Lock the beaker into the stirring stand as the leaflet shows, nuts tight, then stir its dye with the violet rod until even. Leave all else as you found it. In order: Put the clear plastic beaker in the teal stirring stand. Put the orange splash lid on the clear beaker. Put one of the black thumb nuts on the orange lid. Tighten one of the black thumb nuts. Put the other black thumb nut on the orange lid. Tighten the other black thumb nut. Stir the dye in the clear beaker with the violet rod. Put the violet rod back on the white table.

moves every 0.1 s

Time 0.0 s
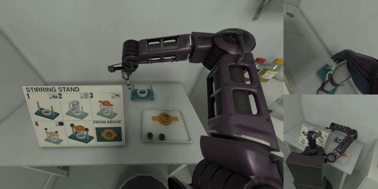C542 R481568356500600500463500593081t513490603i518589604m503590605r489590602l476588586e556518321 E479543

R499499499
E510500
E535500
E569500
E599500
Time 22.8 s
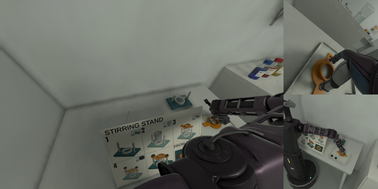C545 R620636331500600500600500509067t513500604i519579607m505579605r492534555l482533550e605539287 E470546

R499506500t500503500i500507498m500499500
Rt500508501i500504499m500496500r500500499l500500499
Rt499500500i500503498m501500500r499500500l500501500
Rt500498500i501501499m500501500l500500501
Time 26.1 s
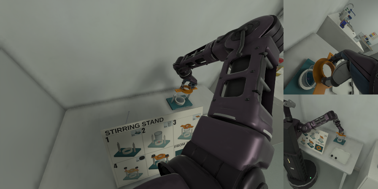C545 R574602373500600499599500512048t514513605i520575607m506570606r491535547l482535543e569516320 E470546

hold
R501498499501499500500
hold
R499500499
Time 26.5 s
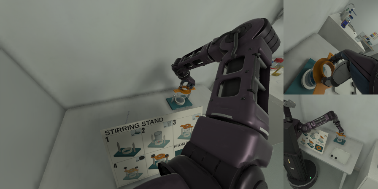C545 R573603374500600500599500513048t514513605i520575607m506570606r491535547l482535543e568517321 E470546

R499507499501499500500
R499514499501497500500
R500515499
R500511499
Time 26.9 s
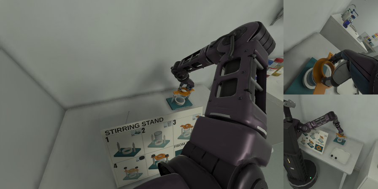C545 R573607374500600500599500516048t514513605i520575607m506570606r491535547l482535543e568519322 E470546

R500508499500499500500
R499507499
R499508500t498514498r500501499
R499507500
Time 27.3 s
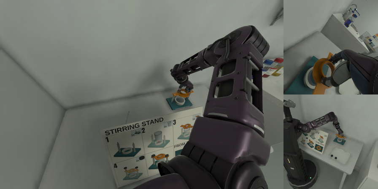C545 R573611374500600500599500516048t513512605i520575607m506570605r491535547l482535543e567521323 E470546

R499505499
hold
hold
hold
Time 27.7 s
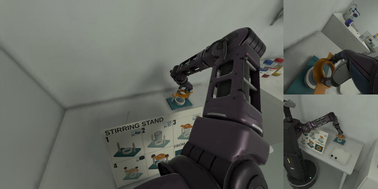C545 R573612374500600500599500516048t513512605i520575607m506570605r491536547l482535543e567522324 E470546

hold
R500499499
R500500498
R500500498
